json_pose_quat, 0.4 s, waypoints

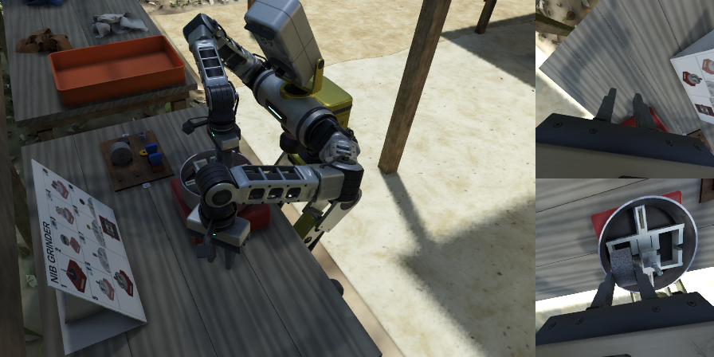R 338 101 237, 0 0 -100, -8 -100 0, 36. L 500 410 281, 0 0 -100, 58 -82 0, 30. Base. Camera 709 898 990, -40 -62 -68, -86 52 3
{"right": {"position": [0.338, 0.101, 0.237], "rotation": [0.001, 0.999, -0.041, -0.002], "gripper": 0.036}, "left": {"position": [0.500, 0.410, 0.281], "rotation": [0.001, 0.953, 0.302, 0.002], "gripper": 0.030}, "base": [0.000, 0.000, 0.000]}

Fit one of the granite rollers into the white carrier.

{"right": {"position": [0.339, 0.100, 0.204], "rotation": [0.001, 0.999, -0.036, -0.002], "gripper": 0.025}}
